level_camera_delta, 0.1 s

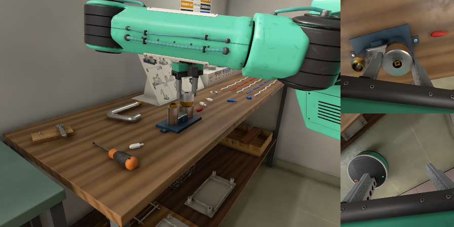R 744 25 1117, 0 100 0, 87 0 49, 110. L 65 245 833, 0 100 0, 88 0 48, 56. Base. Camera 351, 0 36 93, 100 -1 0

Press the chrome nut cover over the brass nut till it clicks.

R500500500500500500500 L500504499500500500490 B500500500
